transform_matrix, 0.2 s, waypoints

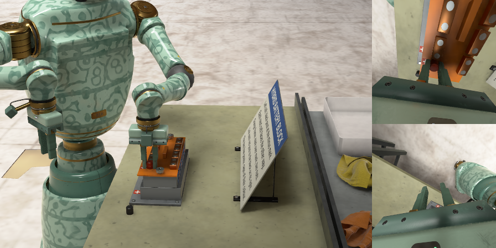R 460 -336 217, -1 0 -100, -100 -3 1, 31. L 514 -45 105, 0 -1 -100, 70 71 0, 20. Base. Camera 1807 -942 875, -72 58 -38, 63 78 -2
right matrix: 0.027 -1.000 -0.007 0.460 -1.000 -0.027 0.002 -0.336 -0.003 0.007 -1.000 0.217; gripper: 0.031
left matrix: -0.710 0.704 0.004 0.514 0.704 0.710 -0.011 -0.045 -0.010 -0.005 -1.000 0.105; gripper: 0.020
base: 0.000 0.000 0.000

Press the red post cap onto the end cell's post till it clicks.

right matrix: 0.028 -1.000 -0.007 0.459 -1.000 -0.028 0.002 -0.336 -0.002 0.007 -1.000 0.217
left matrix: -0.712 0.703 0.002 0.514 0.703 0.712 -0.012 -0.045 -0.010 -0.007 -1.000 0.106; gripper: 0.000
